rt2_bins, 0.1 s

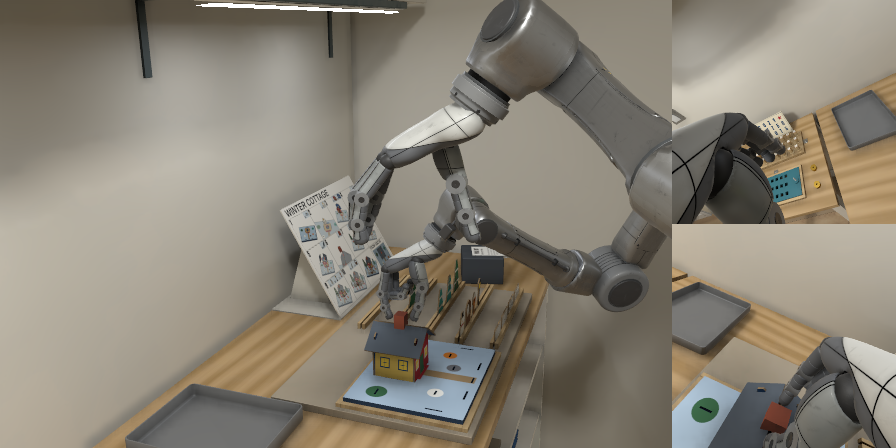R 629 -208 948, 3 27 -96, 96 -28 -5, 19, tips 15 26 134, 16 76 136, 7 47 80, -11 44 71. L 589 252 1248, 0 0 -100, -100 0 0, 104, tips 9 10 133, 25 -112 135, 6 -113 135, -11 -113 131. Base. Camera 574 996 1465, 14 -95 -27, -99 -13 -3

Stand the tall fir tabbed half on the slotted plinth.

0 128 125 135 128 128 128 208 128 128 128 128 128 128 128 128 128 128 128 128 128 128 128 128 128 128 0 128 128 128 128 128 128 128 128 128 128 128 128 128 128 128
